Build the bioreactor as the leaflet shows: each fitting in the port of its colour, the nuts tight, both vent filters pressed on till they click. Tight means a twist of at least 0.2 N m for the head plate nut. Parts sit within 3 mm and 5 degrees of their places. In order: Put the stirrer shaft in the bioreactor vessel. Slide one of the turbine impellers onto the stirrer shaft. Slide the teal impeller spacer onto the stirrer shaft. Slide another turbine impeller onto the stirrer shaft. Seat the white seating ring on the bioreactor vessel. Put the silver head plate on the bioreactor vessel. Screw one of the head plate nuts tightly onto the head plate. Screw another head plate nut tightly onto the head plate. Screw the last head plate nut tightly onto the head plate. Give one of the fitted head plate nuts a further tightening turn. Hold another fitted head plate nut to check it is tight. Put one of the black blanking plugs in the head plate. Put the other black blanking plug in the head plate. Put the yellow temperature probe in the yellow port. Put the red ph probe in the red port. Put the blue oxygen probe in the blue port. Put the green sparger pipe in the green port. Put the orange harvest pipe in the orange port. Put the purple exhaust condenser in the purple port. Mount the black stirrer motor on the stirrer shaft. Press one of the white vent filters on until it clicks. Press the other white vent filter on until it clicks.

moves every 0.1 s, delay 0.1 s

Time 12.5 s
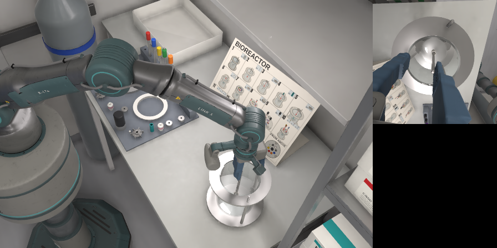C553 R540760395500600500402500479054e454656410

R492456507500504500500
R485449518500509500500
R476450532500515500500
R470454542500519500500
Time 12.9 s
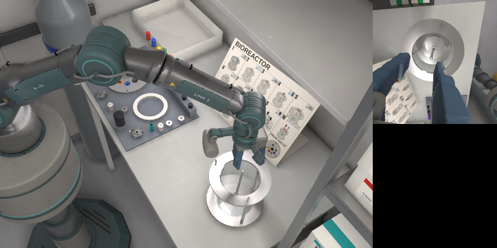C553 R537745398500600500401500485054e449647412

R466458548500521500500
R465461549500521500500
R464462550500521501500
R465462550501521501500
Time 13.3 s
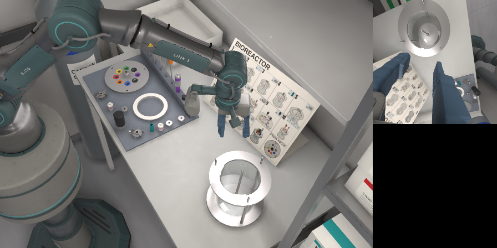C553 R525729417501600500401501513054e436629422

R465462550501521501500
R466463549501520500500
R468466546500518500500
R473472538500514501500
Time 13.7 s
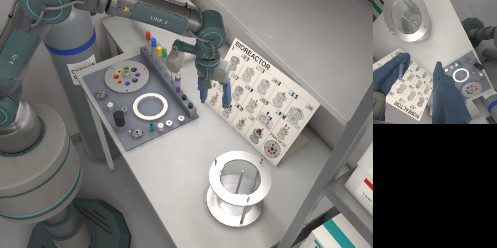C553 R512714437501600500409501541054e421618430

R481480527501508501500
R489488515501503501500
hold
R498498501
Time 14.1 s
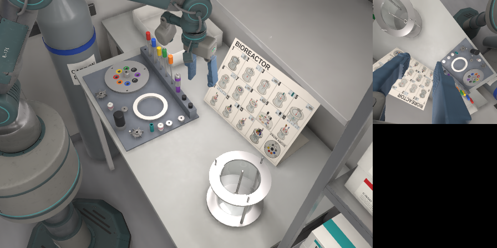C553 R504705449501600500415501553054e414613434

hold
hold
hold
R498502500e502504500
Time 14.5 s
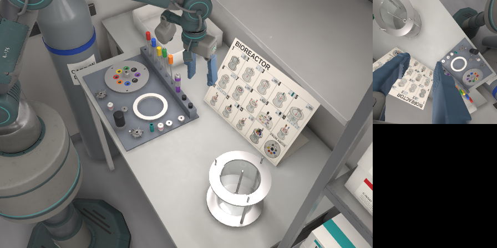C553 R504705449500600500415500552054e414613434

R498507500e502510500
R498514500e502517500
R498519500e502522500
R498525500e503524501
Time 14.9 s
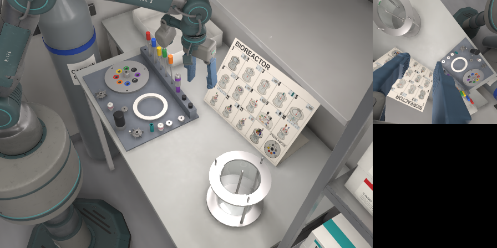C553 R504710449500600500415500552054e414616434

R498526500e503524501
R499524499e503523500
R498521499e502523500
R498520499e502523500
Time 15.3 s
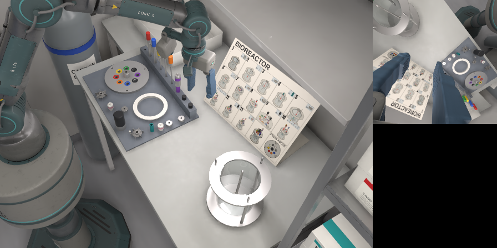C553 R504720449500600500415500552054e415626434

R498519500e501523500
R498519500e502523500
R498520500e502523500
R498521500e502523500
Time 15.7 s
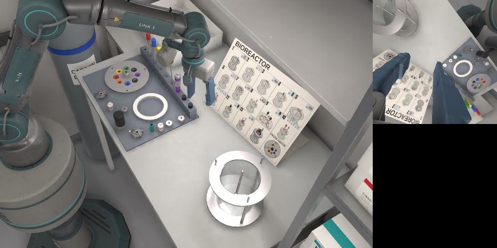C553 R504729449500600500415500552054e414634434

R499520500e502523500
R499520500e502523500
R499519499e502523500
R498520499e501523500
